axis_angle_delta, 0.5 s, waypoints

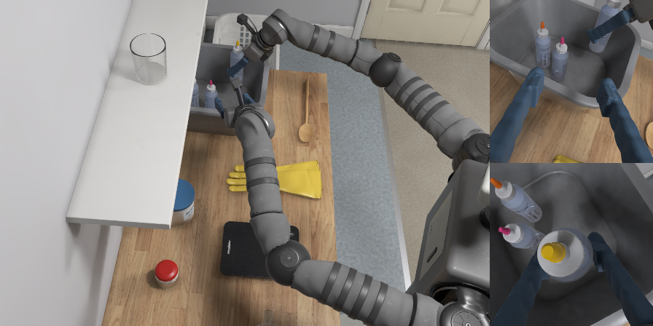R 784 -441 176, 52 -5 -85, -11 -99 -1, 41. L 713 -224 252, 50 -70 -52, -81 -58 0, 66. Camera 368 724 1317, 18 -57 -80, -93 -36 5

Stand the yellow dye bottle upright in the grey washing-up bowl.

right position: 4.4 -1.2 -8.9; rotation: -0.26 -0.23 -0.94 1.7; gripper: 3.6
left position: 0.0 0.0 0.0
